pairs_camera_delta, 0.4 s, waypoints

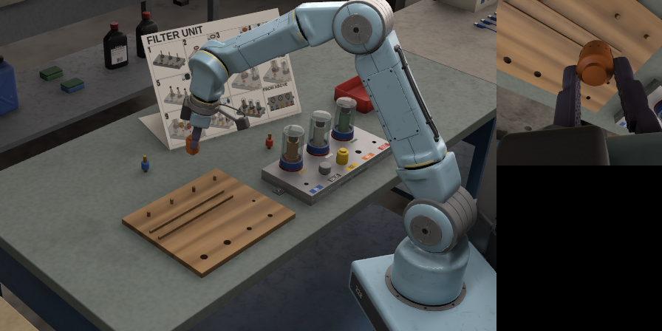R -117 -51 1677, -24 80 54, 2 -56 83, 28. Base. Camera 1918, 4 -84 -55

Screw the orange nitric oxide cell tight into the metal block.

position x=+133 y=-34 z=+64 rotation rx=-0.1 ry=+0.3 rz=-0.5 grip=-8 | base forward=+0 left=+0 turn_left=+0.0
